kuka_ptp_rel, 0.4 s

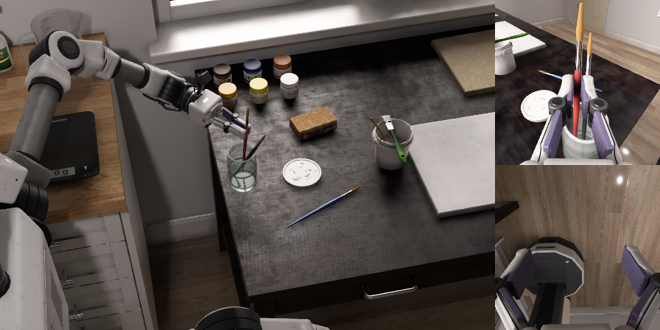R joints 121 0 68 0 -53 0, 680 -247 115, 0 0 -100, 0 -100 0, 96. L joints 136 72 81 42 -60 -133, 561 528 168, 69 -71 -14, -72 -69 0, 8. Torso joints 572. Camera 354 -859 1493, 11 69 -72, 98 -19 -4

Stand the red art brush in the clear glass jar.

L: PTP_REL {A1 -5.24, A2 -1.90, A3 -1.30, A4 4.61, A5 -2.90, A6 -4.00}
L: GRIP(0.3)
